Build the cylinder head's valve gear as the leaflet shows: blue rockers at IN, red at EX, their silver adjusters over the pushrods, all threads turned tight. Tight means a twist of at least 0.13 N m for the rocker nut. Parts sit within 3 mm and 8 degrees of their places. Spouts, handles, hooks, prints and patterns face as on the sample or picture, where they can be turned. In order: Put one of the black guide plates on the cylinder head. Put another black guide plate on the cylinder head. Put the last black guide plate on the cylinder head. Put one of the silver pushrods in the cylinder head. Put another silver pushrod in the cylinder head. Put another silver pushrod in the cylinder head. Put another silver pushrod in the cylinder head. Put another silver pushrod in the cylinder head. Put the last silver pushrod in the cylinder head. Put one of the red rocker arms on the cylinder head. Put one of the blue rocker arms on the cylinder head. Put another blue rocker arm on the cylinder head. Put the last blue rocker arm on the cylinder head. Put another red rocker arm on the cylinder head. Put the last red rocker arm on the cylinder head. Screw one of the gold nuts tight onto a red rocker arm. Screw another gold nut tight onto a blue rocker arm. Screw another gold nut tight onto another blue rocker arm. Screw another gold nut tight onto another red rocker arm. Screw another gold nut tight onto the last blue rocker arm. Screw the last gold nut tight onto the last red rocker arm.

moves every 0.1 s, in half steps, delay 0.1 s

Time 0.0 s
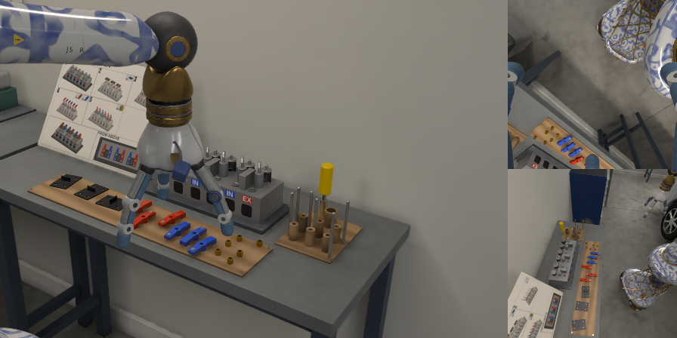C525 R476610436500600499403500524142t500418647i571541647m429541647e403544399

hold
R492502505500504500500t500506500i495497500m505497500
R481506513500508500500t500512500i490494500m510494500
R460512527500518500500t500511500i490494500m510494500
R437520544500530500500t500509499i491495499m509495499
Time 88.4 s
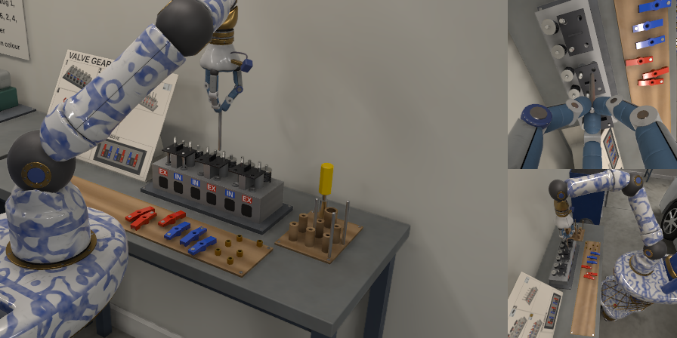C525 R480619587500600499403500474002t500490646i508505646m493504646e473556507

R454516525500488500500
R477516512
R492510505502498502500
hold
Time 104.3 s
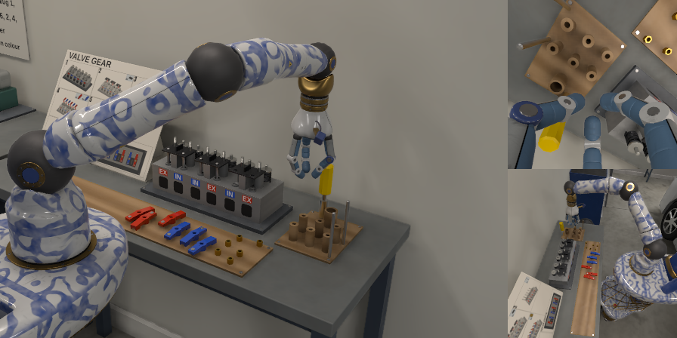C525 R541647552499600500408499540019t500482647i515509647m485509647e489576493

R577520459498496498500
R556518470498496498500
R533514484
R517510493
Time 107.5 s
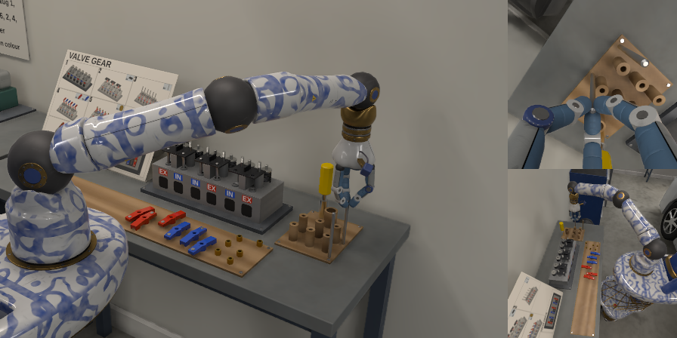C525 R558657543500600499407500537003t500491647i508505647m492505646e493586496

R500490500
R500472500t500510494i486492491
R500452500
R498436500
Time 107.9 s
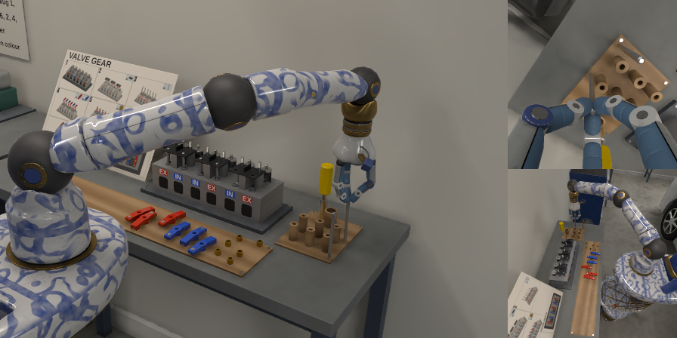C525 R558651543500600499407500537002t500491646i508505646m492505646e492584497

R490436505500498500500
R473448514500492500500e492474493
R448454528500482502500
R421454541500474502500
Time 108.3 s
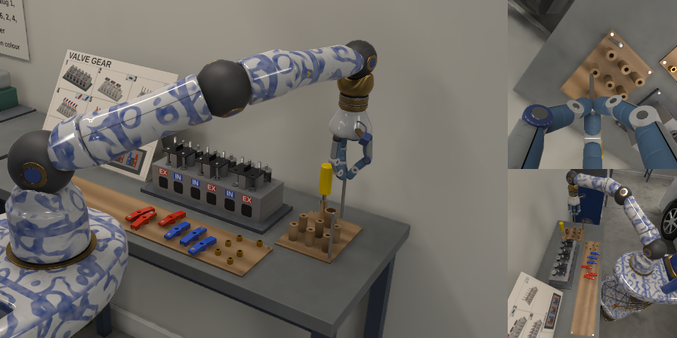C525 R552639547500600499405500530002t500491646i508505646m492505646e489577496

R400454551500470500500
R392454556500466500500
R390458558500464502500
R390462558502464502500e474462500
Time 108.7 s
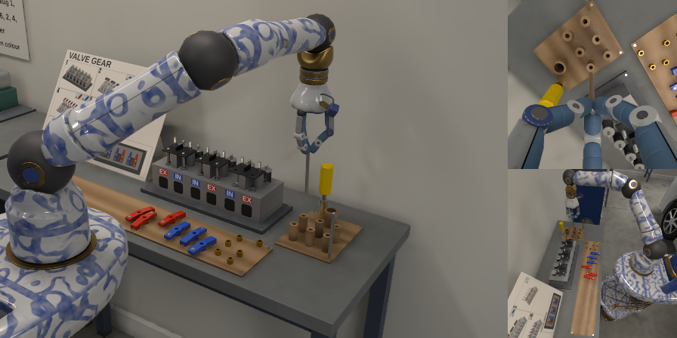C525 R529629559501600499400501505002t500491646i508505646m492505646e482564493

R392466556502466502500e479472507
R392468556500466504500e479476517
R398474555500468502500
R415484546500472502500
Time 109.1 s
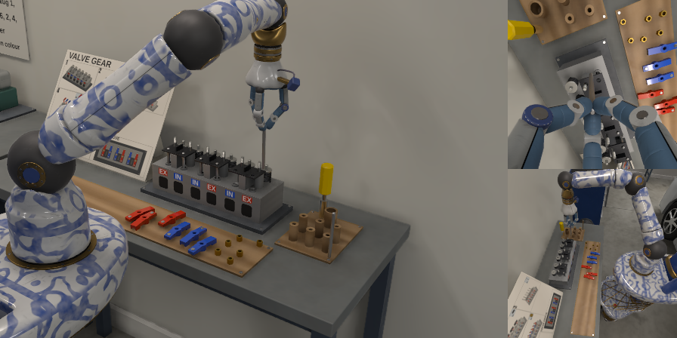C525 R506622572501600499402501480002t500491646i508505646m492505646e477557496

R435496534500478502500
R460504523502486502500
R481506511
hold
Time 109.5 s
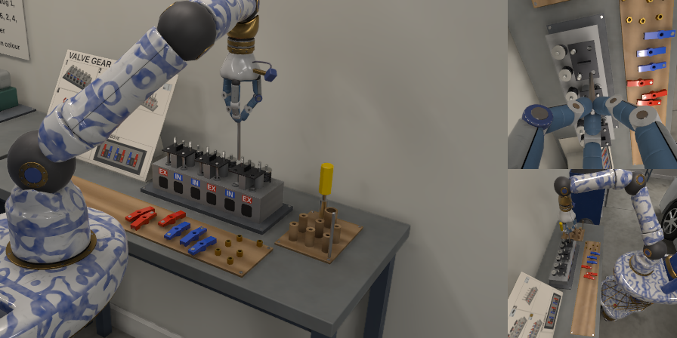C525 R496622577500600500405500469002t500491646i508505646m492505646e475556499

hold
hold
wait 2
R500500498
hold
